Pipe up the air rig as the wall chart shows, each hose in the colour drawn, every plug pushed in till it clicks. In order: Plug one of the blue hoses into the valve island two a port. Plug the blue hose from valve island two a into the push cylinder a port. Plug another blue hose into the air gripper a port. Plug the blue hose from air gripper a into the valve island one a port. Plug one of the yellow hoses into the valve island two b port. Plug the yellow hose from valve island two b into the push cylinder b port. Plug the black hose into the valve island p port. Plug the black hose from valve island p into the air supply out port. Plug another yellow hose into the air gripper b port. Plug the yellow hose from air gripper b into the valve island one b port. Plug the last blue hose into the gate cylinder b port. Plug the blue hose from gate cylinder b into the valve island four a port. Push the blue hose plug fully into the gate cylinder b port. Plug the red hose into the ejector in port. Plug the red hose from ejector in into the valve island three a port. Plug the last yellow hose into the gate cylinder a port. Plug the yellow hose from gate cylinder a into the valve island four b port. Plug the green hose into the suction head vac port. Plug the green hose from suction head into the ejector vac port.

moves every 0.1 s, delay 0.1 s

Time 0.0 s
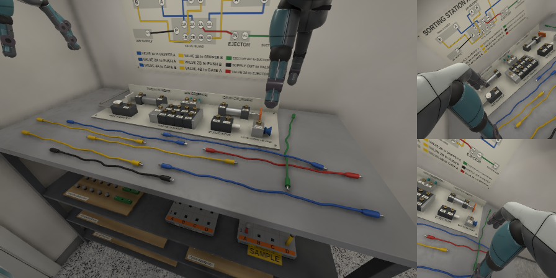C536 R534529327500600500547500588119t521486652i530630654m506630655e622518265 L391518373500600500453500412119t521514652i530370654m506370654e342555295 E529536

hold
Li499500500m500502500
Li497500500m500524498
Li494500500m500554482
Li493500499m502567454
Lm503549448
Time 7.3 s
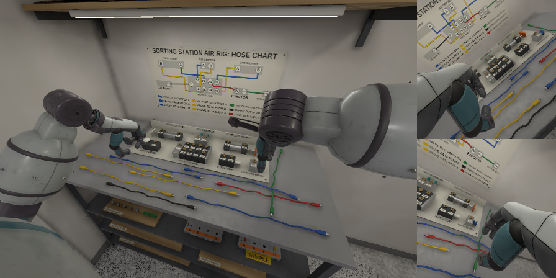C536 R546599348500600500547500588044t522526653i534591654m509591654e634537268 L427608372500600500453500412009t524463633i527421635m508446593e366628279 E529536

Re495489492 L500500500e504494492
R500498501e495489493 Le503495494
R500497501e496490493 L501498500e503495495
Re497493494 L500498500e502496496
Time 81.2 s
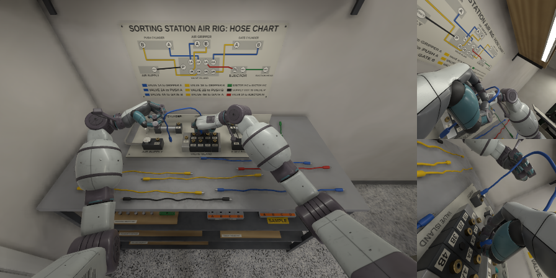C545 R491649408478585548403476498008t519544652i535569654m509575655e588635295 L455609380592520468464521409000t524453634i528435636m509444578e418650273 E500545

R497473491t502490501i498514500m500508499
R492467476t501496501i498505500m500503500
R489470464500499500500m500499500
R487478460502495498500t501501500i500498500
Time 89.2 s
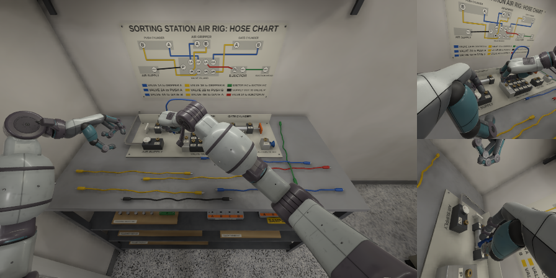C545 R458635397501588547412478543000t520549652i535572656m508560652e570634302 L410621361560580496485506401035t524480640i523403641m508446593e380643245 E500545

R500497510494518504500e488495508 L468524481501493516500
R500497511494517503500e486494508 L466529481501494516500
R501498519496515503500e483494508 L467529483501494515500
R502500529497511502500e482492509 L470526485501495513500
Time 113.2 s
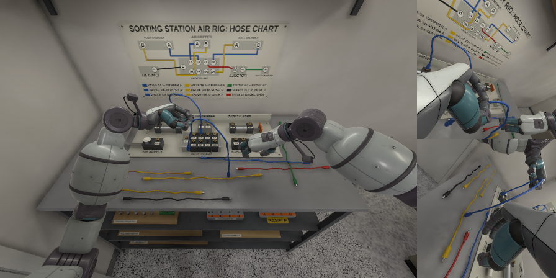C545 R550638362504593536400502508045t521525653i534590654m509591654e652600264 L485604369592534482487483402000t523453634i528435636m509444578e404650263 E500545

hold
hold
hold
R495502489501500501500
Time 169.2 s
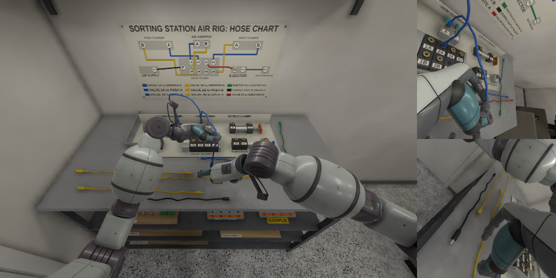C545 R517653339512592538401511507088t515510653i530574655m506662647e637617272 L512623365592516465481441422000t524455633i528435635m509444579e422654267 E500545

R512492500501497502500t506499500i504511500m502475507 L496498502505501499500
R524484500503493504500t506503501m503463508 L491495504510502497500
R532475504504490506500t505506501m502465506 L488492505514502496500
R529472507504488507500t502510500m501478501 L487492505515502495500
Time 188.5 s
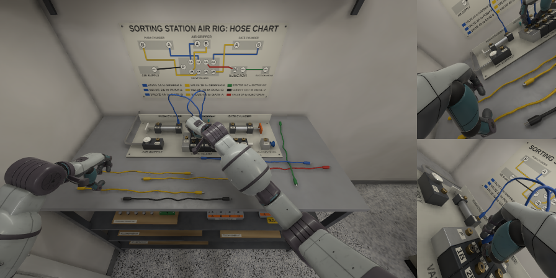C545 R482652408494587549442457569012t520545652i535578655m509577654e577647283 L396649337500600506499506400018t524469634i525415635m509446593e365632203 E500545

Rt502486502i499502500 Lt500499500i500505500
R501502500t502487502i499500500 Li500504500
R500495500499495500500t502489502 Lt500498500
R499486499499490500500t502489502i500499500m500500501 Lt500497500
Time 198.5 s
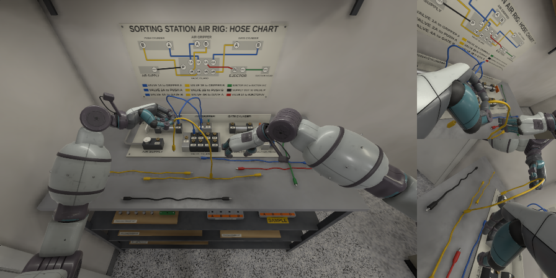C545 R532639362505593537400502508044t521526653i534590655m509590654e644605276 L467605370592534482487483402000t524453634i528435636m509444579e396647260 E500545

hold
hold
hold
hold
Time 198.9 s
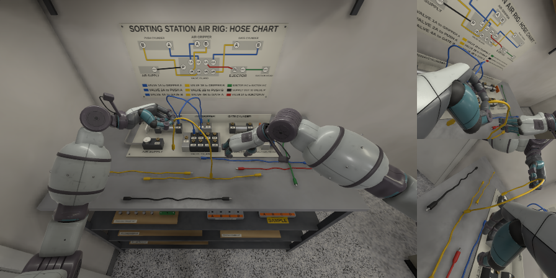C545 R532639362505593537400502508044t521526653i534590655m509590654e644604276 L467605370592534482487483402000t524453634i528435636m509444579e396647260 E500545

hold
hold
hold
hold
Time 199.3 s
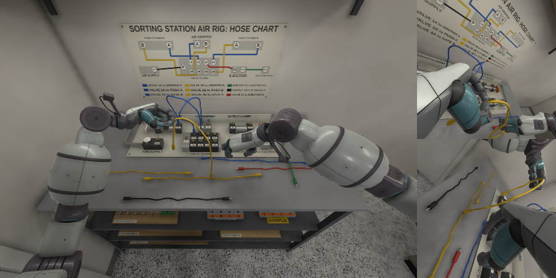C545 R532639362505593537400502508044t521526653i534590655m509590654e644604275 L467605370592534482487483402000t524453634i528435636m509444579e396647260 E500545

hold
hold
R496501490501499501500
R491503479501499502500
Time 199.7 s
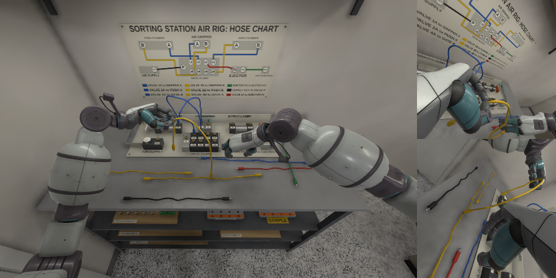C545 R532639362505593537400502508044t521526653i534590655m509590654e644604276 L467605370592534482487483402000t524453634i528435636m509444579e396647260 E500545

R487505469501499503500
R485505466502499504500
R485505465502498504500
R484505465501498504500
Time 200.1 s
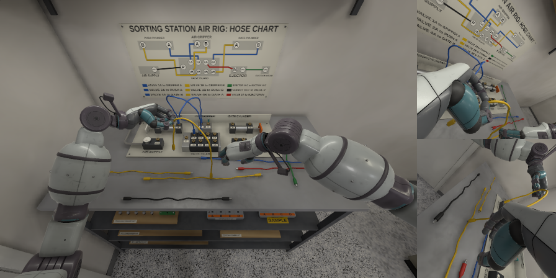C545 R527641351501592539400498507044t521526653i534590655m509590654e646606270 L467605370592534482487483402000t524453634i528435636m509444579e396647260 E500545

R482506466501498505500
R479507469502498505500
R474509479
R468512490
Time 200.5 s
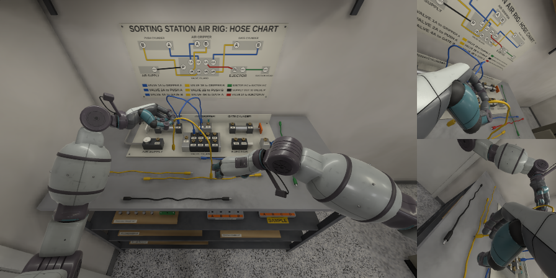C545 R520643337494591541400491504044t521526653i534590655m509590654e647610263 L467605370592534482487483402000t524453634i528435636m509444579e396647260 E500545

R466515502
R469517510
R478520518 L500500500
R489522523
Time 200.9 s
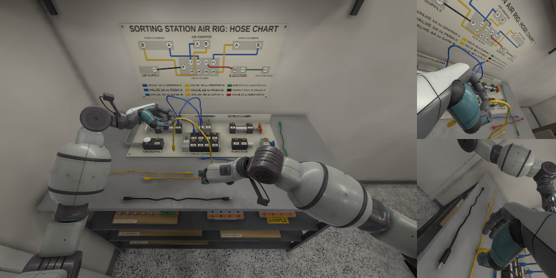C545 R507649337493591541400491504044t521526653i534590655m509590654e637620268 L467605370592534482487483402000t524453634i528435636m509444579e396647260 E500545

R497521524
R501518522
R502515518
R502511513
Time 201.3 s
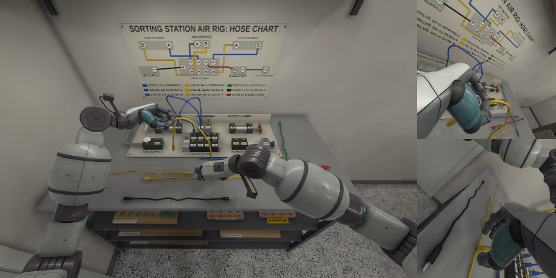C545 R504657346493591541400491504044t521526653i534590655m509590654e631624271 L467605370592534482487483402000t524453634i528435636m509444579e396647260 E500545

R501506507
hold
hold
hold
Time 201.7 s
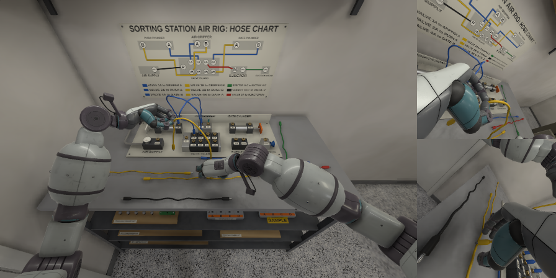C545 R504660350493591541400491503044t521526653i534590655m509590654e631624272 L467605370592534482487483402000t524453634i528435636m509444579e396647260 E500545

hold
hold
hold
hold
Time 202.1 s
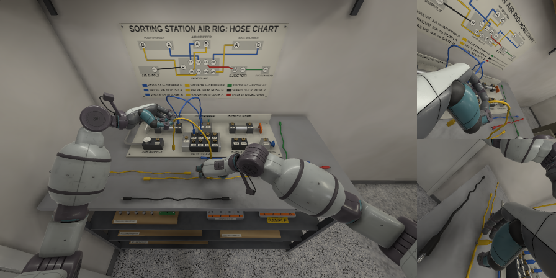C545 R504660350493591541400491503044t521526653i534590655m509590654e631624272 L467605370592534482487483402000t524453634i528435636m509444579e396647260 E500545

hold
hold
hold
R500500500500501502500t500505500i500497500m500497500
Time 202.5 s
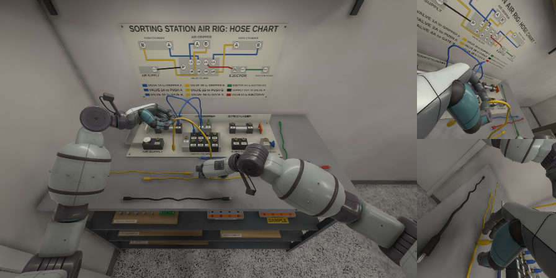C545 R504660350493591541400491503044t521526653i534590655m509590654e631624272 L467605370592534482487483402000t524453634i528435636m509444579e396647260 E500545

R500501500501501503500t500506500i500495500m500496500
Rt500506500m500496500
Rt500505500i500495500m500496500
Rt500504500i500495500m500496500
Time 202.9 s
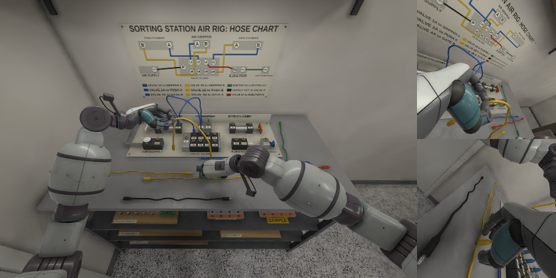C545 R504660350491590542401488504035t521531653i534586655m509587654e631624270 L467605370592534482487483402000t524453634i528435636m509444579e396647260 E500545

Rt500504500i500495500m500496500
Rt500504500i500495500m500496500
Rt500504500i500495500m500496500
Rt500504500i500495500m500496500
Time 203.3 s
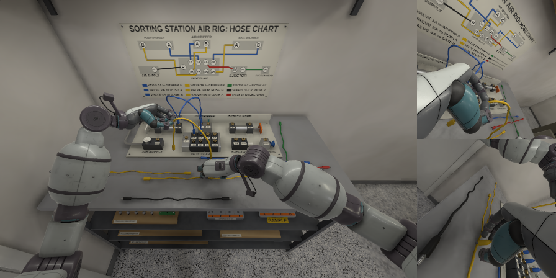C545 R504660350491590542401488504025t522535653i534580655m509582654e631624270 L467605370592534482487483402000t524453634i528435636m509444579e396647260 E500545

Rt500504500i500495500m500496500
Rt500504500i500495500m500496500
Rt500504500i500495500m500496500
Rt499505500i500495500m500495500
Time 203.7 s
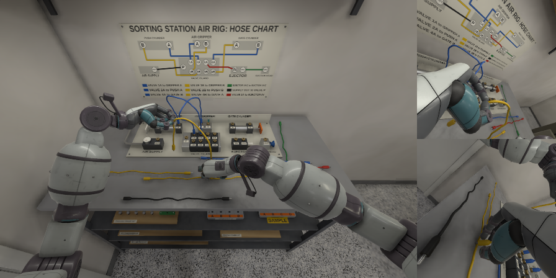C545 R504660350491590542401488504015t522540653i534574655m509577654e631624270 L467605370592534482487483402000t524453634i528435636m509444579e396647260 E500545

Rt499505500i500494500m500495500
Rt500499500i500499500m500495500
Rm500495500
Rt501499499m500495500
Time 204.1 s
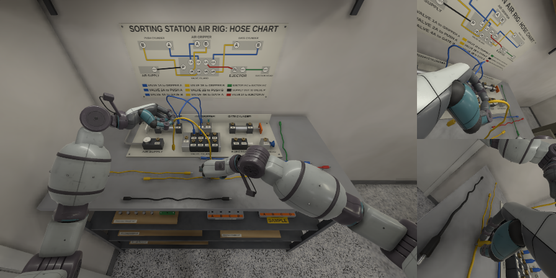C545 R504660350491590542401488504008t521543654i534571655m509571654e631624270 L467605370592534482487483402000t524453634i528435636m509444579e396647260 E500545

Rt501507498i499496499m500499499
Rt501515496i499492498m500498498
Rt501518495i499491497m500496497
Rt502518495i498490497m499494497
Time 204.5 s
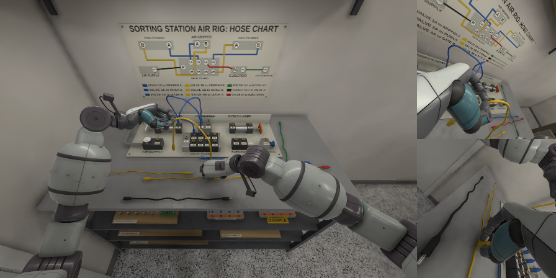C545 R504660350491590542401488504006t521543653i534570655m509569654e631624270 L467605370592534482487483402000t524453634i528435636m509444579e396647260 E500545

Rt502516495i498490496m499493497
Ri497490496
Rt503514495
hold
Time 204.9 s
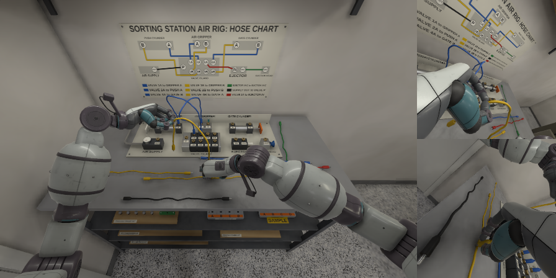C545 R504660350491590542401488504003t520546653i534570655m509568654e631624270 L467605370592534482487483402000t524453634i528435636m509444579e396647260 E500545

hold
R500486501
R500472503
R499460506t504515496i498488496
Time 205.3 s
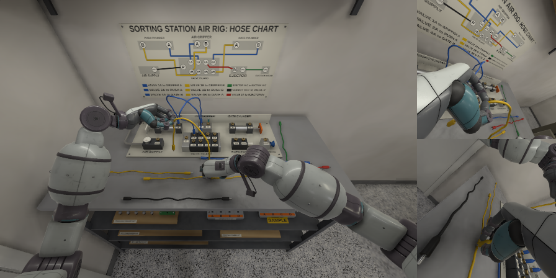C545 R504659350491590542401488504002t520546652i534570655m508567653e631624271 L467605370592534482487483402000t524453634i528435636m509444579e396647260 E500545

R498457509t503514496i498489496m500497498 L499501501501500499500
R494457518499500501500t504515495i497488495m500497498 L496504504504502497500
R490462528497499502500 L492507509507505495500
R486473538495498503500t504514496i497488496 L488509513509507493500
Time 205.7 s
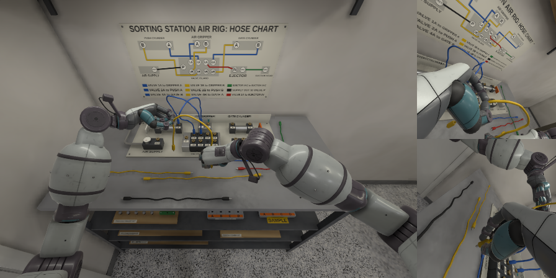C545 R503642354490590542401488504001t520547653i534570655m508566653e630619279 L467605371593533482486485402000t524453634i528435636m509444579e397648260 E500545

R484485545494498504500m500498499 L485509516511508492500
R482495549494498505500t504516495i497486495m500497499 L485511516512509492500
R484500549494498505500t504518493i497485494m500496498 L486510515512509491500
R488505547496499504500t505520492i496484493m500494497 L488508513511508492500
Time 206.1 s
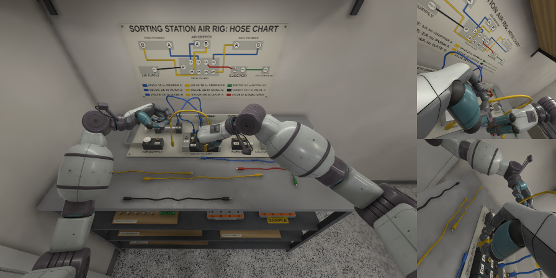C545 R496634370484593534402483502001t520547653i534571655m509567653e621616293 L461609376593526475474502403000t524453634i528435636m509444579e401649262 E500545

R492510545 L490507511509507494500
R495513538 L492506508507505495500
R498514531m499495498 L493504506505504496500
R500512524 L496503503503502498500
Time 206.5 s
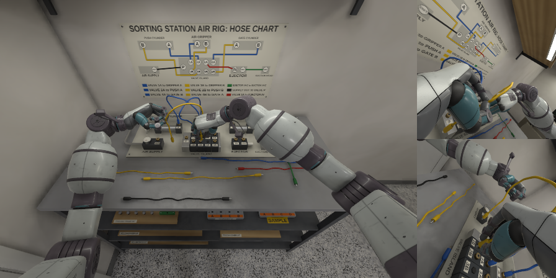C545 R492638389481594530402479502001t520547652i534571655m509566652e610616301 L457612380593521469465518408000t524453634i528435636m509444579e406648268 E500545

R500509517
R500505509
Rt505513496i498486495m500499499
hold
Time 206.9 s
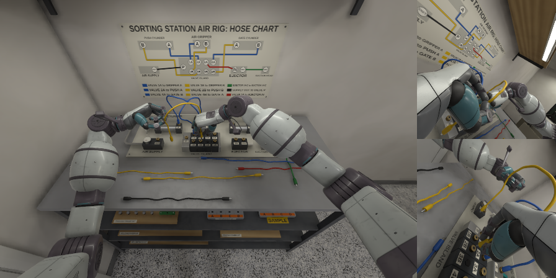C545 R492642396481593530402479502001t520547652i533571655m508566653e605616304 L456612381593520468464521409000t524453634i528435636m509444579e407648269 E500545

hold
hold
hold
hold
